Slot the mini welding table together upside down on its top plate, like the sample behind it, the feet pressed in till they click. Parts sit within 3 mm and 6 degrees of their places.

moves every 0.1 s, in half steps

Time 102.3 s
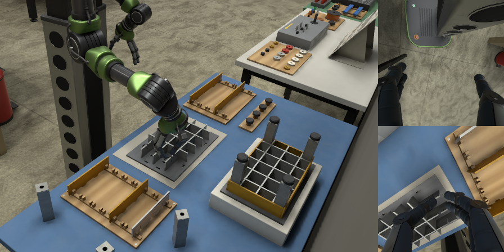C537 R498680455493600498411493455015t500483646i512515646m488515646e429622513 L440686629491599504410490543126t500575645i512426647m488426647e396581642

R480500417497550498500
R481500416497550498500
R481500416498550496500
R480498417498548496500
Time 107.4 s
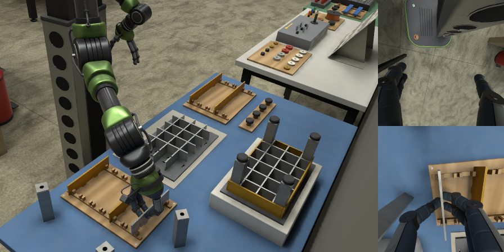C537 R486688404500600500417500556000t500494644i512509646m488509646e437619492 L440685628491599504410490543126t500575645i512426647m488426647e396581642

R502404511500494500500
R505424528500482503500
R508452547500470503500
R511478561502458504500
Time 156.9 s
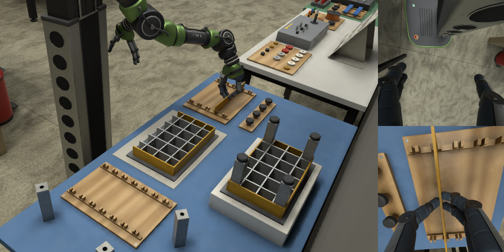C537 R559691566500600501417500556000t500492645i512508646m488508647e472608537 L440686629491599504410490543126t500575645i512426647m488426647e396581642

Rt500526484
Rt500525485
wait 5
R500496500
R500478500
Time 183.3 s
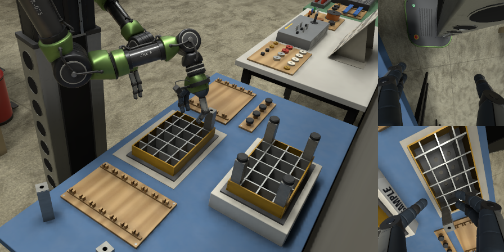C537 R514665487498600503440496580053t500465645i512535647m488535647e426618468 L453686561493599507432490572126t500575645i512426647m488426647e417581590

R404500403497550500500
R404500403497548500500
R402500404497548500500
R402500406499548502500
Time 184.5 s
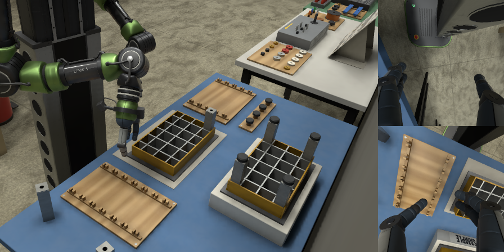C537 R466665444500600503518497598053t500465645i512535647m488535647e385621458 L453686561493599507432490572126t500575645i512426647m488426647e417581590

R393500422499548502500
R390500423497548500500
R390500423496548502500
R389502424496548502500
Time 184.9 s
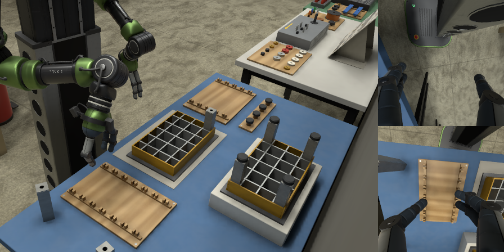C537 R449665431500600502543498590053t500465645i512535647m488535647e373618464 L453686561493599507432490572126t500575645i512426647m488426647e417581590

R391502426496548502500
R389500424497548500500
R389500424497550500500
R394502425497548500500
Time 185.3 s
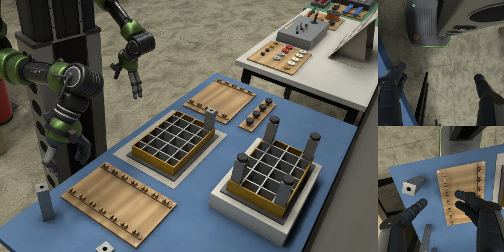C537 R431665419501600502566498575053t500465645i512535647m488535647e370616477 L453686561493599507432490572126t500575645i512426647m488426647e417581590

R410512437498540503500
R430522450498530503500
R457526470498518503500
R480524483
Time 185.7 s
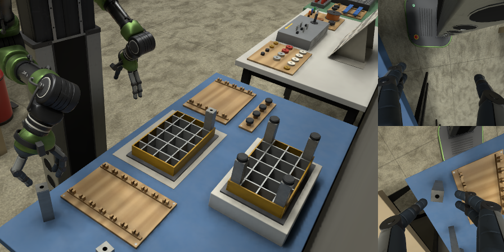C537 R418667411500600501579499561053t500465645i512535647m488535647e376615486 L453686561493599507432490572126t500575645i512426647m488426647e417581590

R495516494
R500510497
hold
hold
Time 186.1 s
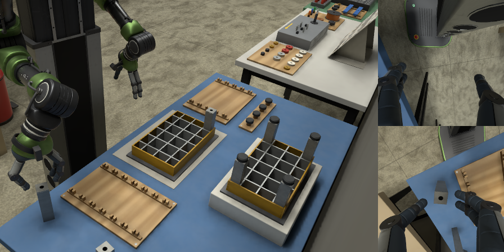C537 R418670410500600500580500560053t500465645i512535647m488535647e376615486 L453686561493599507432490572126t500575645i512426647m488426647e417581590

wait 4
R503500500
hold
hold
hold
R501506498500512500500t500504501i500496500m500495500
R500510497500522500500i500495500
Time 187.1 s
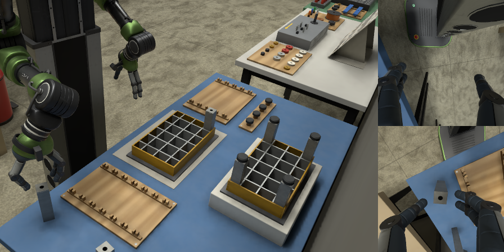C537 R418670410500600500581500559052t500465645i512534647m488535647e377615486 L453686561493599507432490572126t500575645i512426647m488426647e417581590

R501518496500530500500t500505500i500495500m500495500
R501524496500530500500t500506500i500495500m500494500
R501530498500522500500t500506500i500495500m500494500
R500532500t500505500i500495500m500494500
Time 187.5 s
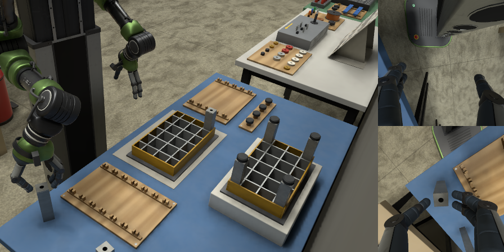C537 R418673409500600500589500546039t500472646i512528647m488528647e379616484 L453686561493599507432490572126t500575645i512426647m488426647e417581590

R500526500t500505500i500495500m500494500
R501518498t500506500i500495500m500494500
Rt500506500i500495500m500494500
Rt500506500i500495500m500494500
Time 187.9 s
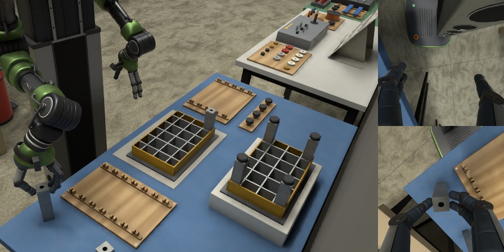C537 R418677409500600500590500544028t500478646i512523647m488522647e379617483 L453686561493599507432490572126t500575645i512426647m488426647e417581590

Rt500500499i500495500m500499500
Rt500511496i500492498m500491497
Rt500522490i500485494m500483493
Rt500530486i500479491m500476490
hold
R500494500t500528487
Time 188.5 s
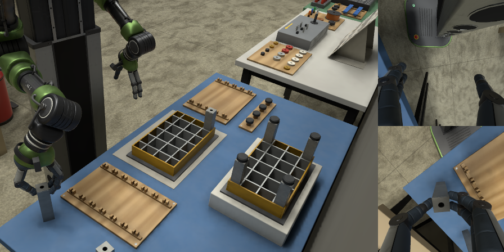C537 R418677409500600500590500544024t500480645i512520646m488520647e379617483 L453686561493599507432490572126t500575645i512426647m488426647e417581590

R502466501500498500500t500527487
R504432505500496500500
R515408518501486498500
R526404533502474497500
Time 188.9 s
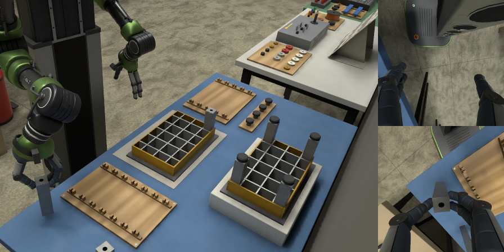C537 R418669410500600500589500546024t500480645i512521646m488520647e378616484 L453685561493599507432490572126t500575645i512426647m488426647e417581590

R538422546504464498500
R544446556504456498500
R548470561505454496500
R549486562505450496500
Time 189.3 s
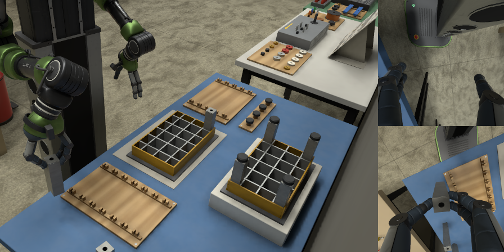C537 R425659418501600502576498565024t500480645i512521646m488520647e371615481 L453686561493599507432490572126t500575645i512426647m488426647e417581590

R549494562505450496500
R551498563505450496500
R551498563506450495500
R551500563506450495500
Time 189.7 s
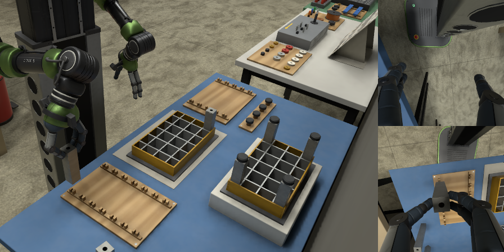C537 R433658429502600505556495583024t500480645i512521646m488520647e363614474 L453686561493599507432490572126t500575645i512426647m488426647e417581590

R551498563506450495500
R553498564506450495500
R554498565505450496500
R553498567505450496500
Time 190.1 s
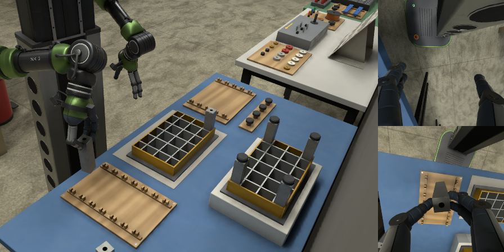C537 R441658439503600508530491595024t500480645i512521646m488521647e361614465 L453686561493599507432490572126t500575645i512426647m488426647e417581590

R555500568505448496500
R556498569506450495500
R559498573506450495500
R562498575506450495500
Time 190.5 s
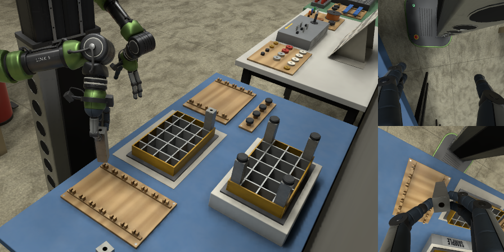C537 R450658450502599511502489599024t500480645i512521646m488521647e365616456 L453686561493599507432490572126t500575645i512426647m488426647e417581590

R566498580505450496500
R568498584505450496500t500526488i500478491
R571498590505450496500
R576498593506450495500
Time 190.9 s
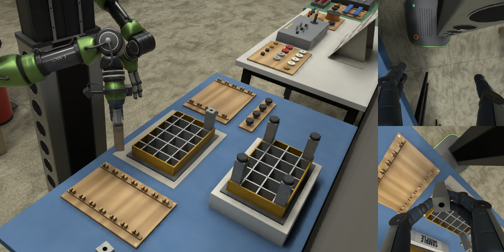C537 R461658463501599514475487596024t500480645i512521646m488520647e374619452 L453686561493599507432490572126t500575645i512426647m488426647e417581590

R580498598506450495500
R584498606506450495500
R588498611505452496500
R591498613505456496500
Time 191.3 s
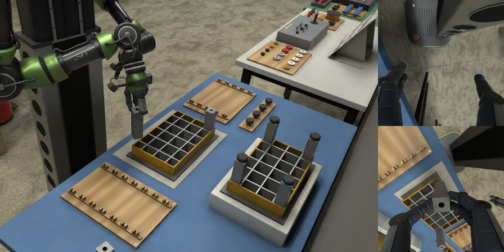C537 R474658480499599516449485585024t500480645i512521646m488520647e389622454 L453686561493599507432490572126t500575645i512426647m488426647e417581590

R593498614505460496500
R592498616505464496500
R592496616505466496500
R592496616505468496500
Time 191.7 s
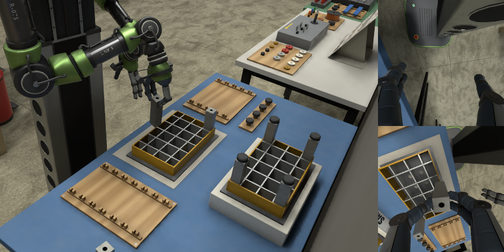C537 R489658499496598517432485571024t500480645i512521646m488520647e405622461 L453686561493599507432490572126t500575645i512426647m488426647e417581590

R590496615505468496500
R588498611502468497500
R577506596502472497500
R562516575502478497500
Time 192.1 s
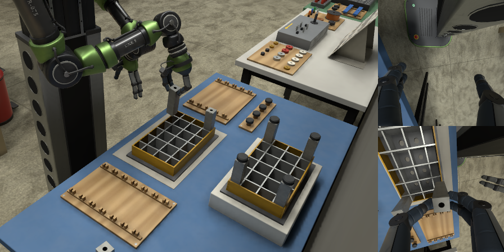C537 R503658517494598518420485558024t500480645i512521646m488520647e421619472 L453686561493599507432490572126t500575645i512426647m488426647e417581590

R538522546
R519522521
R504516505
hold
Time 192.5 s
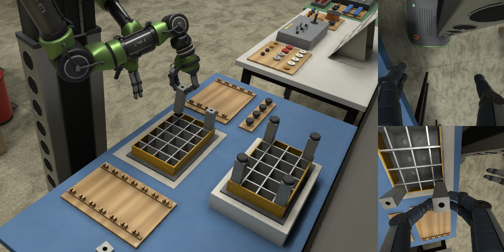C537 R508662523494598518417485553024t500480645i512521646m488520647e425617475 L453686561493599507432490572126t500575645i512426647m488426647e417581590

R500502497
hold
hold
hold
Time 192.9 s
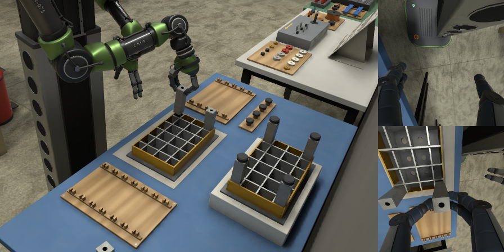C537 R508662523494598518417485553024t500480645i512521646m488520647e425617475 L453686561493599507432490572126t500575645i512426647m488426647e417581590

hold
hold
R495496497
hold
hold
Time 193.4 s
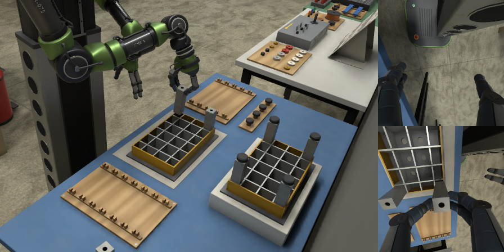C537 R508662523494598518417485553024t500480645i512521646m488520647e425617475 L453686561493599507432490572126t500575645i512426647m488426647e417581590

hold
hold
R500508497503500500500
R500516497
R500516490503502500500t500526489m500476490
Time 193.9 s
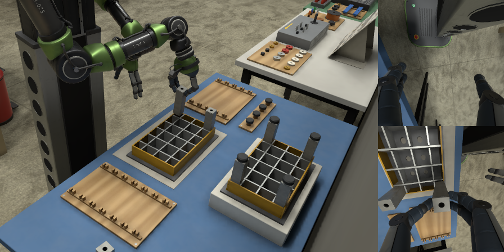C537 R508664523494598519417485553024t500480645i512521646m488520647e425618475 L453686561493599507432490572126t500575645i512426647m488426647e417581590

R500508486
R499504494492502497500
R498502510482500495500
R494506525475500494500
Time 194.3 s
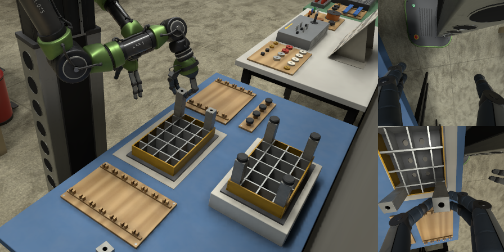C537 R508665523496599514417489555024t500480645i512520646m488520647e424618475 L453686561493599507432490572126t500575645i512426647m488426647e417581590

R492508529472500495500
R495506521479500495500
hold
hold
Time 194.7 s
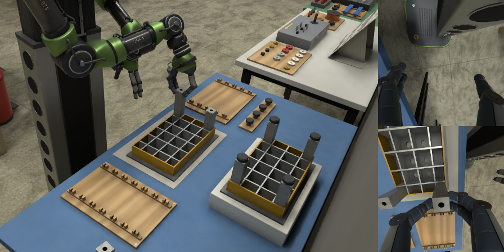C537 R507666526498600503417497555024t500480645i512520646m488520647e426616480 L453686561493599507432490572126t500575645i512426647m488426647e417581590

R498498499
hold
hold
R498512503496500499500
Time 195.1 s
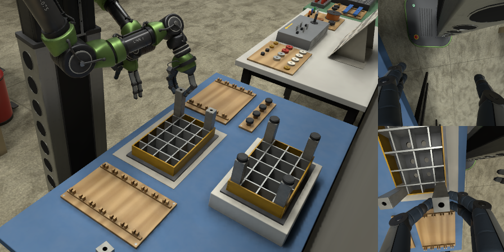C537 R507666526499600503417497555024t500480645i512520646m488520647e426616480 L453686561493599507432490572126t500575645i512426647m488426647e417581590

R498524506493500500500
R497536505
R499538502
R498534496501500498500
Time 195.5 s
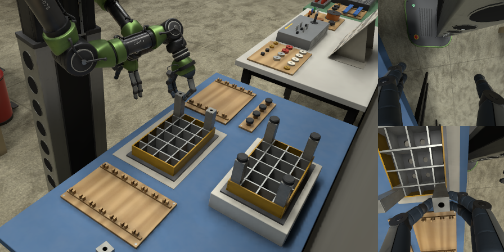C537 R507672527499600500417499555024t500480645i512520646m488520647e427616481 L453686561493599507432490572126t500575645i512426647m488426647e417581590

R498526496504500501500
hold
R500506497
hold
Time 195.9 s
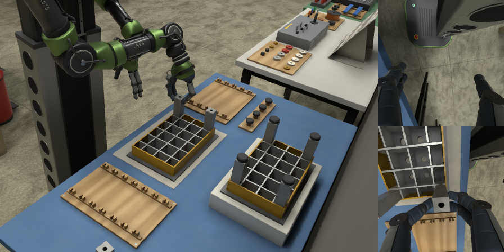C537 R507675527498600502417497555024t500480645i512520646m488520647e426616480 L453686561493599507432490572126t500575645i512426647m488426647e417581590

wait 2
Rt500520493i500483493m500481493
Rt500507498i500494498m500493498
R500494497t500499500i500501500m500501500
R500490497t500498500i500502500m500502500
R500478497t500497500i500503500m500503500
